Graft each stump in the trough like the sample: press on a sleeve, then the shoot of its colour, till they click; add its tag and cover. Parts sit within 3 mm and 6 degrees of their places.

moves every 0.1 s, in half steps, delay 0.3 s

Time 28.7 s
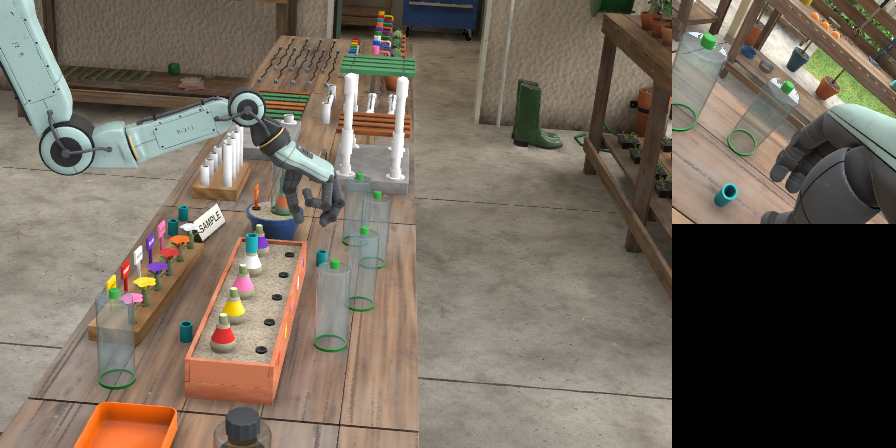C522 R501674692505600499600495500030t520531648i531581650m508581650r486548580e385635673

R500532500
hold
hold
hold
R498516500500498500500
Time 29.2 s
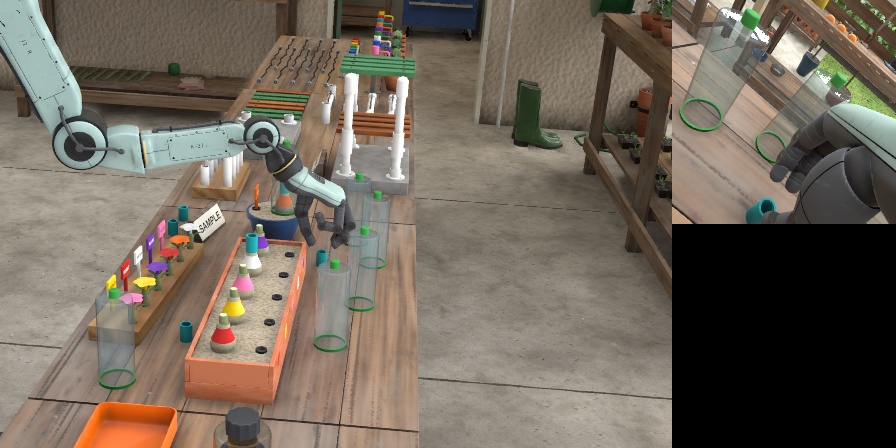C522 R506689698505600500600495504030t520531648i531581650m508581650r486548580e389634675

R496530501
R496534499
R498530500i500498500m500499500
R500522500t500504500i500495500m500495500
R500512500i500495500
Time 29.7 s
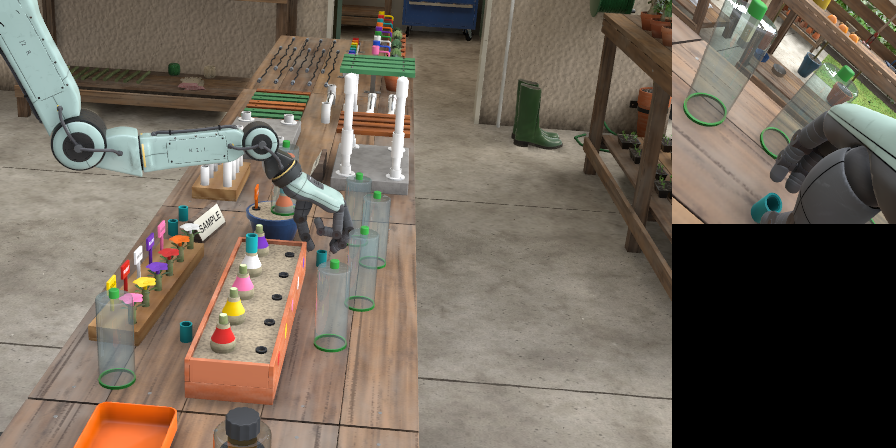C522 R505692698505600500600495504030t520531648i531581650m508581650r486548580e388634675

Rt500504500i500494500m500495500
Rt500503500i500494500m500495500
Rt500503500i500494500m500495500
Rt500503500i500494500m500495500
R500496500t500499500i500499500m500495500
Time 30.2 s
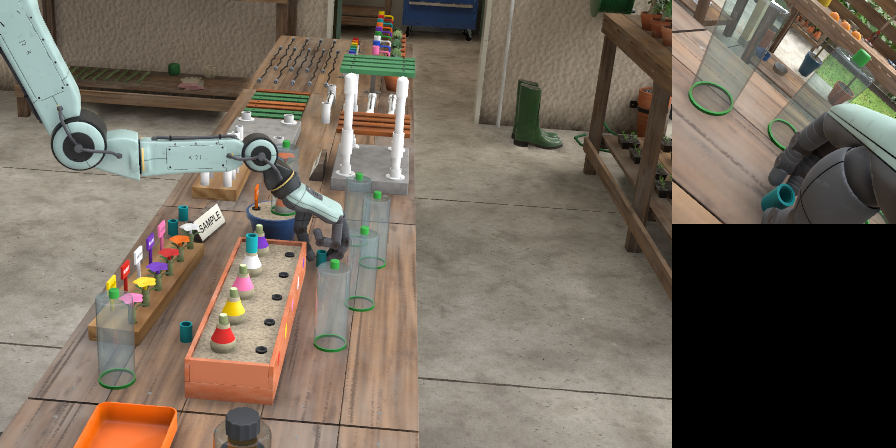C522 R505697698505600500600495504022t520535648i531576650m508576650r486548580e388634675

R498478498t500507498i499496498m500497498r500500499
R493454495t501517495i498493497m500494496r500500497
R478430484t501518495r500500496
R462416471t502517495r500500496
R447416462500502500500t503518495i499492497m499492497r500500497
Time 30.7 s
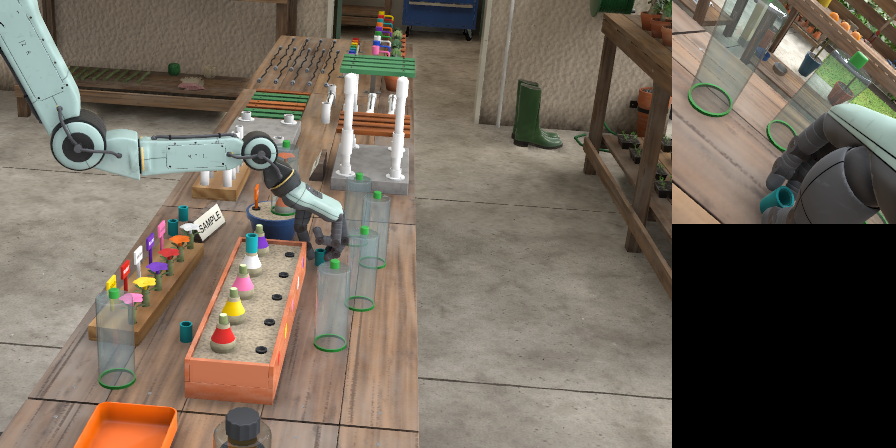C522 R505695698506600500600494504015t520536649i531569650m508570650r486548579e388634675

R436426454t503519494i498490496m499491496r500500497
R429434449t503520493m499490496r500501497
R426440447r500501497
R428446447500502502500r500501497
R431454451
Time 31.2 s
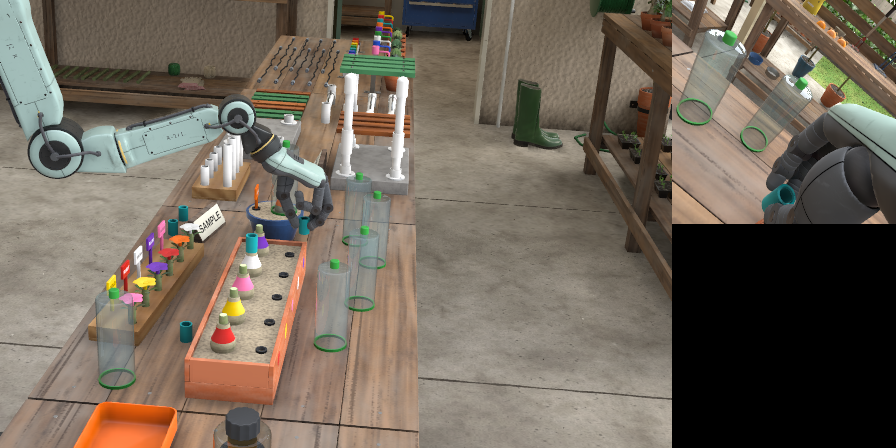C522 R494674690507600500600493504012t519539648i531569650m508571649r487548574e377638671

R447476462i498489496r500501497
R469498476
R485506489
R497502496498500500500r500501499
hold
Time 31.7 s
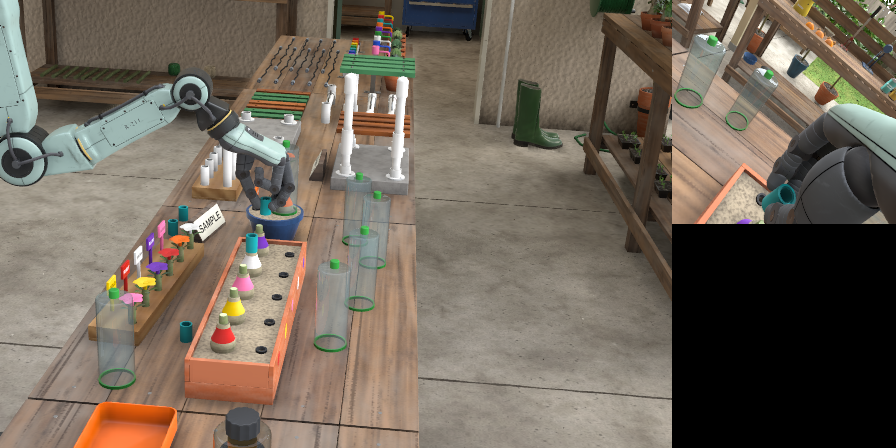C522 R476661677507600501600493503011t519539648i530569650m508571649r486550569e363641667

hold
R498514502500500498500
R496530503499500496500
R496536501
R498532500
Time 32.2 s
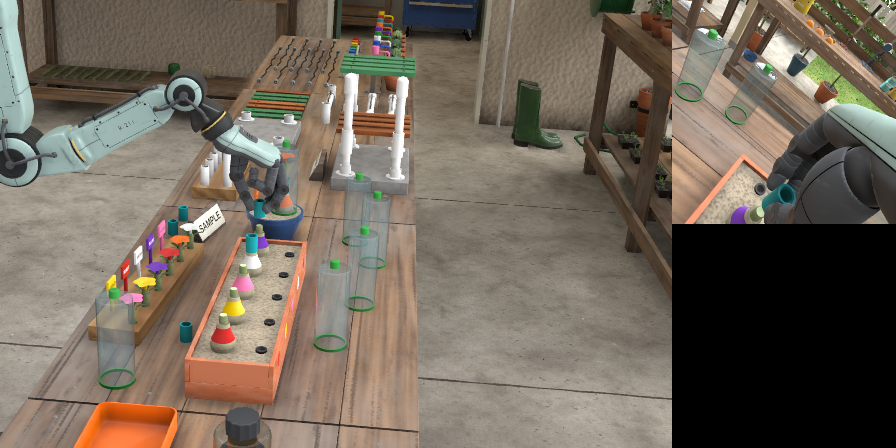C522 R474662675506600500600494503011t519539648i531569650m508571649r486551567e361641667

R500520500
hold
hold
hold
R498508500t504530488i497484494m499485493r500500501
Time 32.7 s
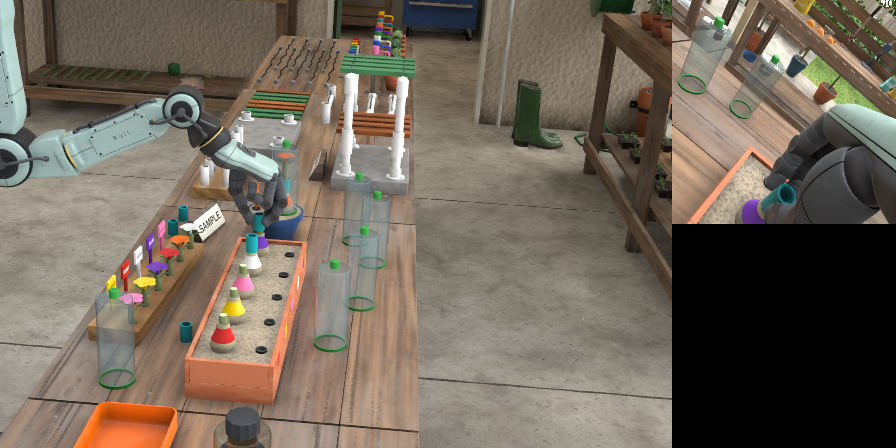C522 R474669676508600500600492503011t519539648i531569650m508571649r486551567e357641667

R498516500t506539482i496479491m499481490
R498518500m499480490
R496524499t506539481i496478490m500479489
R496532499t506539482r500500499
R496536501i496479491
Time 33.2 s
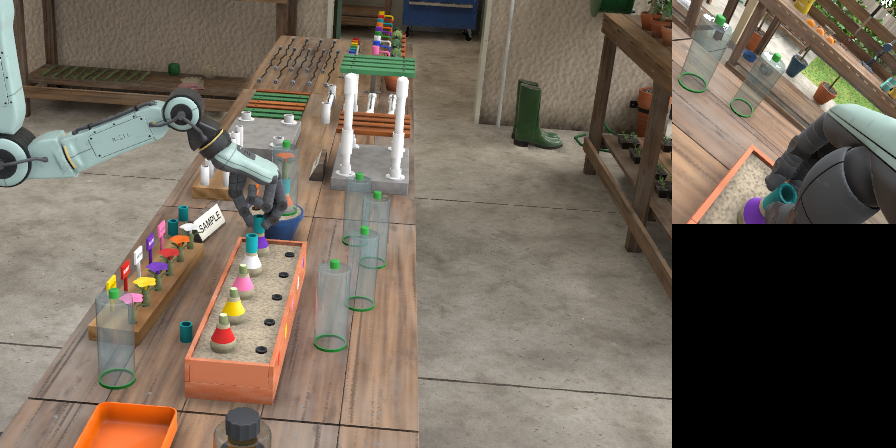C522 R474670676508600500600492503010t519540647i531568650m507571649r486551568e357641667

R494536501
hold
hold
Ri494488494m493475489
R499520496
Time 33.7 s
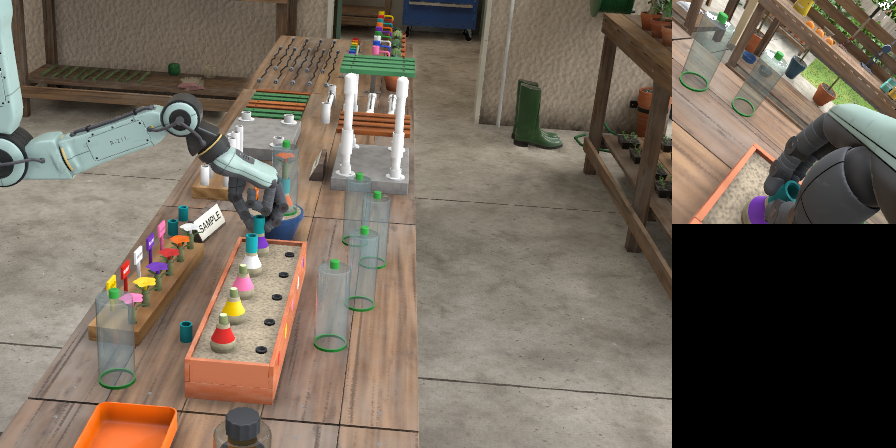C522 R474672676510600500599490503007t520542647i532561647m514574650r486551567e355641667

R500510498
R501500496t505528488i499492496m496479492
R501498496t502510497i500497499m499492498
Rt501500500i501500500m501499500
Rt501499500i500501500m501500499
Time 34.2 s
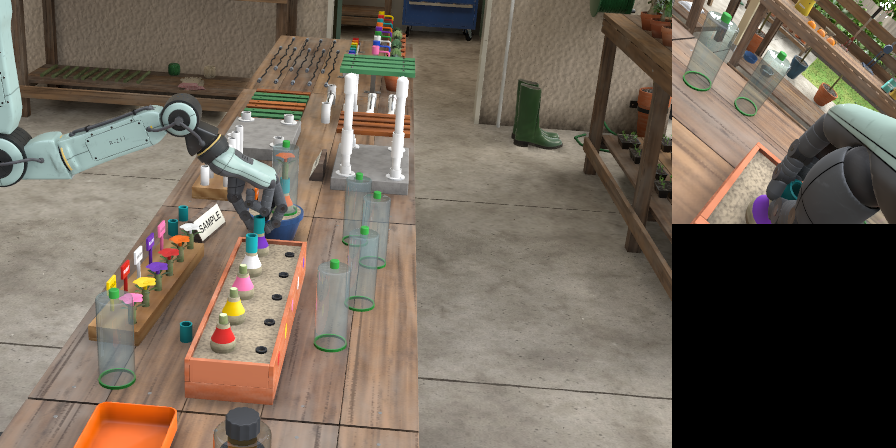C522 R473673677509600500600491503004t517545646i528559646m511577651r486551567e355641667

Rm501500499
Rt501499500i500501500m500500499
Rt500497500i500503500m500501499
Rt500492500i501513501m499504499r500499504
Rt501490501i501521502m498505498r500497507
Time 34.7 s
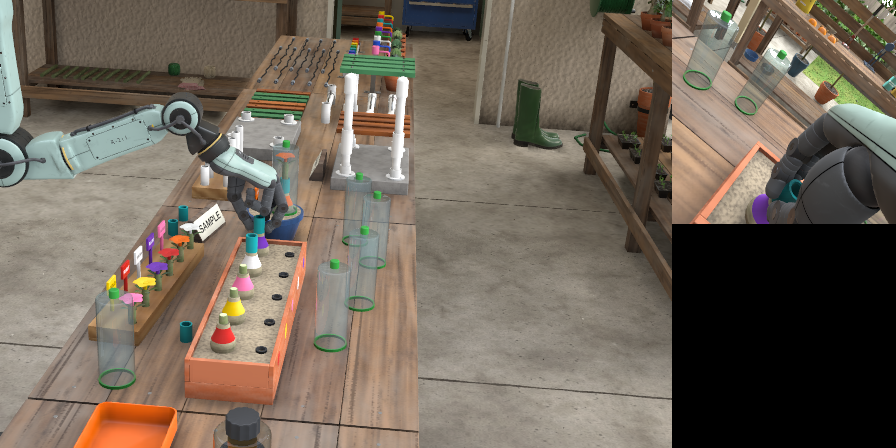C522 R473673677508600500600492503008t518542647i530560647m512579651r486551567e356641667

Rt501493501i501524503r500497508
Rt501497501i500515502m497500500r500499507
Rt500499501i500502501m498497501r500500505
Ri500496501r500500503
Rr500500502
